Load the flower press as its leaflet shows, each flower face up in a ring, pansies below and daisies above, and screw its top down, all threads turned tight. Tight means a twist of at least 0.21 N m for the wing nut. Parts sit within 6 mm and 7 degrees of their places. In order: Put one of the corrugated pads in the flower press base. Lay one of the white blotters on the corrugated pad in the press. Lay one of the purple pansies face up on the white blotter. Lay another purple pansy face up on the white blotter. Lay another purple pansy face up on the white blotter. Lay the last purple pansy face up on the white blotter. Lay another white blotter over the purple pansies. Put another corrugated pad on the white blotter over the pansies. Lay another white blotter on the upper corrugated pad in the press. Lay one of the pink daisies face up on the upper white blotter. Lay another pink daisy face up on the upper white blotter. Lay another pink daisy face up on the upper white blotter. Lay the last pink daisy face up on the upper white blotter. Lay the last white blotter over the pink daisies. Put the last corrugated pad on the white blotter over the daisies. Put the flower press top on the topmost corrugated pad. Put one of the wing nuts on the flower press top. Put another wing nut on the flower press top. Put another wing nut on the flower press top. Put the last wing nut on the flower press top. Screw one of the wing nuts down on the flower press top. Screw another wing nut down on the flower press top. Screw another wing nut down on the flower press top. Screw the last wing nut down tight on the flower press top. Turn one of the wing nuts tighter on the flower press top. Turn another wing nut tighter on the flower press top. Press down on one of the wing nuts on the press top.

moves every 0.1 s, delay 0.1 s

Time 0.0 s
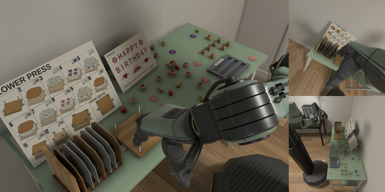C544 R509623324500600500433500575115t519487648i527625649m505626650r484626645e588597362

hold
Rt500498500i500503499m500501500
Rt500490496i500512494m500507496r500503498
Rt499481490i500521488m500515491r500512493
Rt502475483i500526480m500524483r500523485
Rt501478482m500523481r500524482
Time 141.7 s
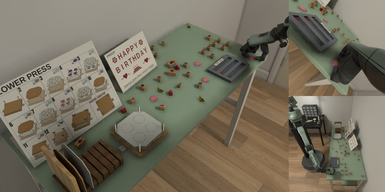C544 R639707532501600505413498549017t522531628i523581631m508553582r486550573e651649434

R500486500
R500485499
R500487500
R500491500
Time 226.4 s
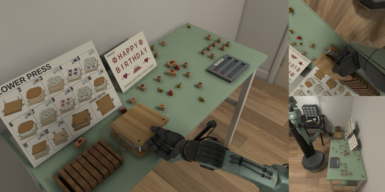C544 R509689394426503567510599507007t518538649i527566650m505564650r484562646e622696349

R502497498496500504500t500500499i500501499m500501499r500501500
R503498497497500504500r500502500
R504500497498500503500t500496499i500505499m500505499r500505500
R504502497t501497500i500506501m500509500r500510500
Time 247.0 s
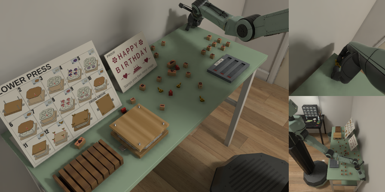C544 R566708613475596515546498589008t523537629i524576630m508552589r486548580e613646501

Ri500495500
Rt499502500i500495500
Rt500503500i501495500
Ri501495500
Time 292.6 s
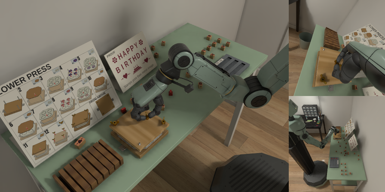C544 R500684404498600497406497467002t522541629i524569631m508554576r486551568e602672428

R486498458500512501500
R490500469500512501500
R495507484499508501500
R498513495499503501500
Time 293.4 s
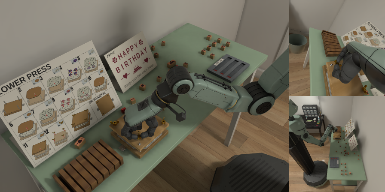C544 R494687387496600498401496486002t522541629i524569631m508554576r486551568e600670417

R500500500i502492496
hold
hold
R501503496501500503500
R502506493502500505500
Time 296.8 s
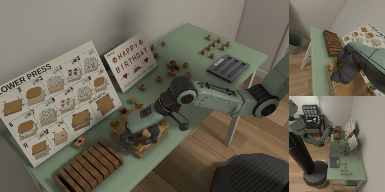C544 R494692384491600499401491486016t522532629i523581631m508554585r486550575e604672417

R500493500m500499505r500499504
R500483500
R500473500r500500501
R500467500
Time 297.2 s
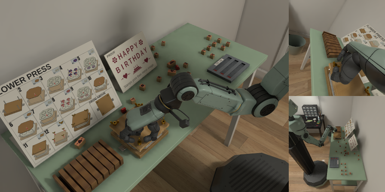C544 R494687384491600499401491486015t522532628i523580631m508553589r486549579e603671416

R500473500
R500487500
hold
hold
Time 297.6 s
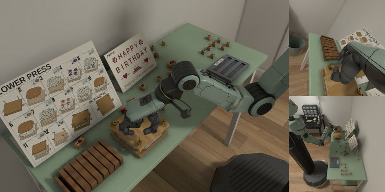C544 R494678384491600499401491486015t522533628i523580631m508553589r486549580e599669415

hold
Rt505502501i500503501m500500501
Rt530517503i498523509m499502521r500499508
Rt552539494i501557507m497532553r499508537
Rt554559478i507577491m497594553r494556563
Rt529568463i510561483m499619518r492617534
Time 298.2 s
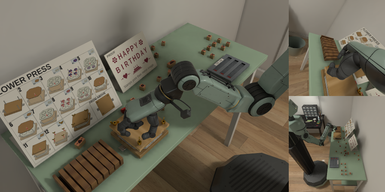C544 R494678384491600499401491486018t562555630i522619641m506565628r485549603e599669415

Rt495559463i511536478m501600480r493610505
Rt485537475i507513489
Rt487515489i502501499m500514488r499516489
Rt497492506i493474522m499479515r500493505
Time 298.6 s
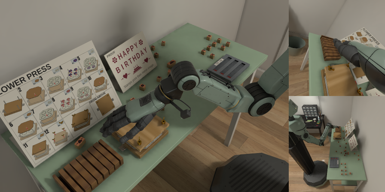C544 R494678384491600499401491486035t575620591i533668619m506679627r478663626e599669415

Rt494473516i488434535m499414523r502449520
Rt482456516i491403527m501379485r506398497
Rt466447504i496416510m503400449r508397455
Rt466455494i500453498m502453444r507435442
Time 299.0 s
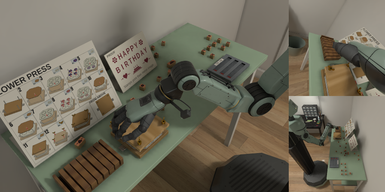C544 R494679384491600499401491486000t559592605i522591654m506576634r482587638e599669415

Rt477472493i500487497r503481460
Rt490488496i500498499m501499491
Rt496498497i501495499r500499493
R500500500500498501500t498498498i501495499r500500494
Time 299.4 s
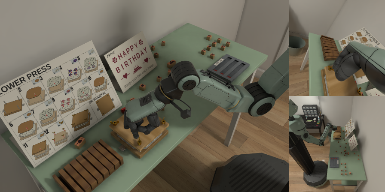C544 R494678384491600499401491486000t531554599i522562650m508553590r487548586e599669415

R499500501499494502500
R499500502498490503500t498499498i500497499
R498500503497487504500
R498501503497485505500t499501499
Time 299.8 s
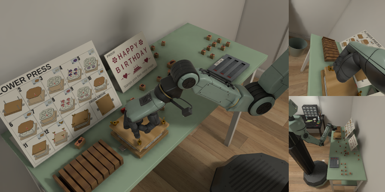C544 R494678385488599497403488478000t529552598i523558649m508553590r487548580e600670417

R497501503496484506500t499501499
R497501503496483506500t499501499
R498501504496483506500
R498502504496484506500
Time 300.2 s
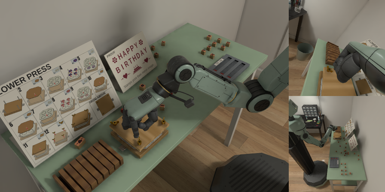C544 R492679385481597487415477453000t528553597i523557649m508553589r487548580e601671424

R498502503496484507500
R498501503496485506500
R498501503496487505500
R499502502497490504500
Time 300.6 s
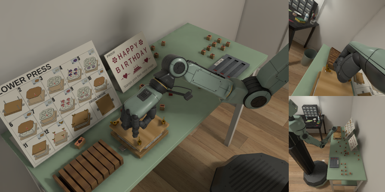C544 R491679386477595478428468438000t528553596i523557649m508553589r487548580e601671427

R500506501498494503500
R500507500499497502500
hold
hold
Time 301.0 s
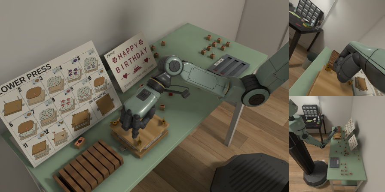C544 R491681386474593473437463432000t528553596i523557649m508553589r487548580e600671429

hold
R501508500
R501515500
R500516500
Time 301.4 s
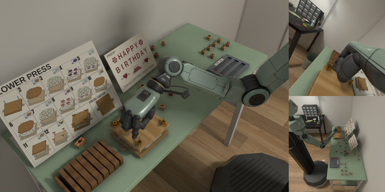C544 R491684386475593473437463432000t528553596i523557649m508553589r487548580e602672429

R500512501
R504507506
R507503510
R511501509
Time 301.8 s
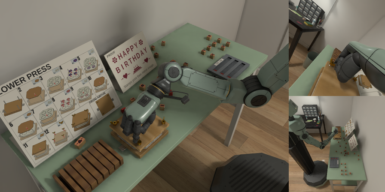C544 R491688387474593473437463432000t528553596i523558649m508553589r487548580e603673430

R514500505
R514500498
R513500492i500498499
R509500487
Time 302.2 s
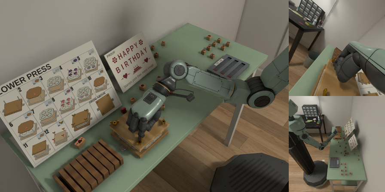C544 R496688390474593473437463432000t528553596i523558649m508553589r487548580e608675431

R504500484
R498500483i500501501
R493499484
R489499490
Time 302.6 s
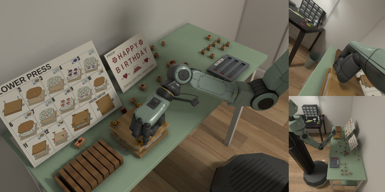C544 R498688384474593473437463432000t528552597i524555648m508553589r487548580e609676428

R486500495i499506502
R486500502
R488500508i499506502
R491499513i499505502
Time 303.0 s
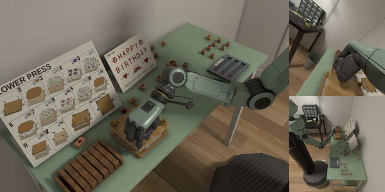C544 R493688381475593473437463432000t528553596i524556648m508553589r487548580e605673427

R495499516500500500500i499505502
R501500517i499504501
R506500516i500499500
R511500512i500496499
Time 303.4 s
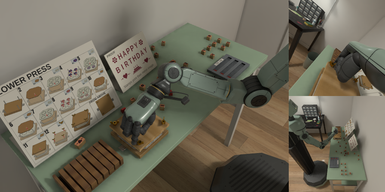C544 R492688387475593473438463431000t528553596i522563651m508553589r487548580e604673430

R514501506i501495498
R515500499i501495499
R514500493i501493498
R509500487
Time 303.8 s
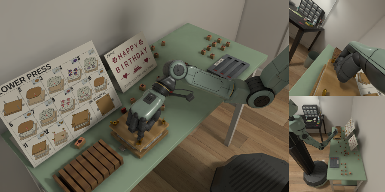C544 R497688389475593473437463432000t528553596i523559649m508553589r487548580e609675430

R504500483i500496499
R499501483
R494500485
R489500490
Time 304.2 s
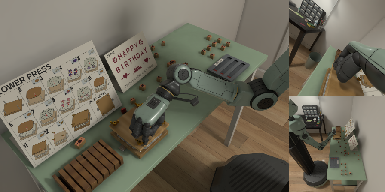C544 R498688384475593473437463432000t528553596i524554648m508553589r487548580e609676428

R487500494
R486499501
R487499508i499504501
R490499514i499504502
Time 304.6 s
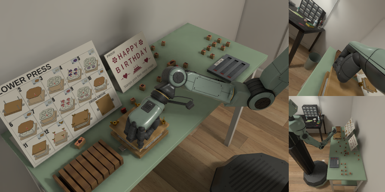C544 R494688381475593473437463431000t528553596i524553647m508553589r487548580e605673427

R494500518
R500500518i499502501
R506500516
R511500512i499500500
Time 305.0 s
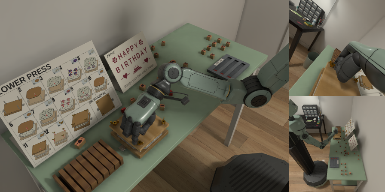C544 R492688387475593473437463431000t528553596i522562650m508553589r487548580e604673430

R514500507i500498499
R514500500i500497499
R513500493i501496498
R510500487i500498499
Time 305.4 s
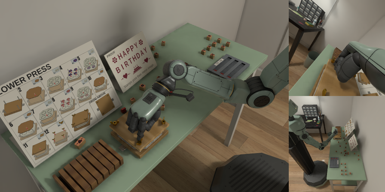C544 R496688390474593473437463432000t528553596i523560650m508553589r487548580e607675431

R505500484i500498499
R499500483i500501500
R494500484
R489500489i500502500
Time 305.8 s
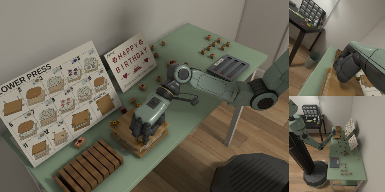C544 R498688383475593473437463432000t528552597i524555648m508553589r487548580e608675428

R487499494
R486499501
R487500508i499503501
R490500513
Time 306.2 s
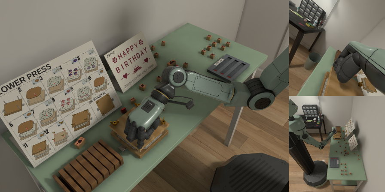C544 R494688381475593473437463431000t527552597i524555648m508553589r487548580e605673427

R494500516i499503501
R500500518
R506500517
R511500513
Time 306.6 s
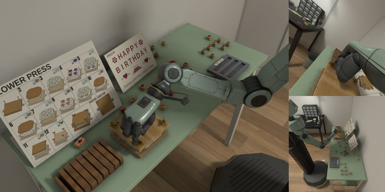C544 R491688387475593473437463431000t528553596i523561650m508553589r487548580e603673430

R514501508i500497499
R515500500i500496499
R514500493i500496499
R509500487i500497499
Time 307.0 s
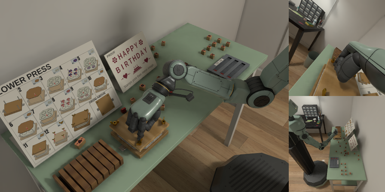C544 R497688389475593473437463432000t528553596i523559649m508553589r487548580e608675430

R505500485
R503500489
hold
hold
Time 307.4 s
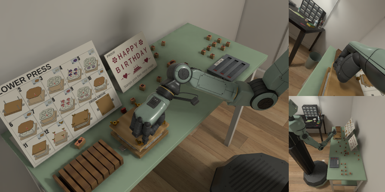C544 R499688385475593473437463432000t528553596i523556648m508553589r487548580e610676429

hold
R496500494i499501500
R493500488i499502501
R490500489
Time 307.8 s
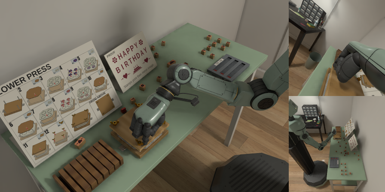C544 R498688383475593473437463432000t528553596i524555648m508553589r487548580e608675428

R487500493
R486499500
R487500507i499503501
R490500513
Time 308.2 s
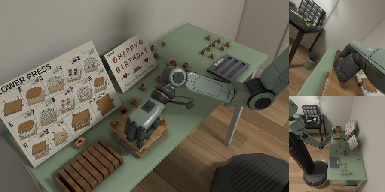C544 R494688381475593473437463431000t528553596i524555648m508553589r487548580e605673427

R494500516i499502501
R500500517
R505500517i499500500
R510500513i500499499
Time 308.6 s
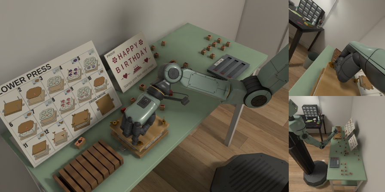C544 R491688387475593473437463431000t528553596i523561650m508553589r487548580e603673430

R513501508i500498499
R510500504i500498499
Ri500496499
hold
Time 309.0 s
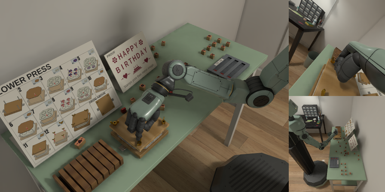C544 R495688390474593473437463432000t528553596i522562650m508553589r487548580e606674431

Ri501495499
hold
Ri501495498
Ri501495498
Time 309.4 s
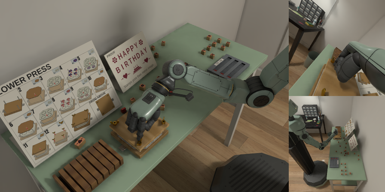C544 R495688390475593473437463432000t528553596i523559649m508553589r487548580e606674431

Ri500496498
R498500499i500499499
R494499498
R492495498i500499500
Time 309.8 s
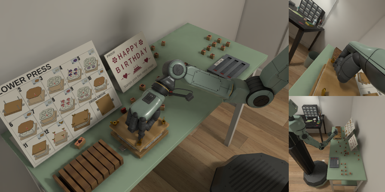C544 R495688390475593473437463432000t528552597i524555648m508553589r487548580e606674431

R494491499i500501500
R498486501i500502501
R502483503500499500500
R510485511500498500500
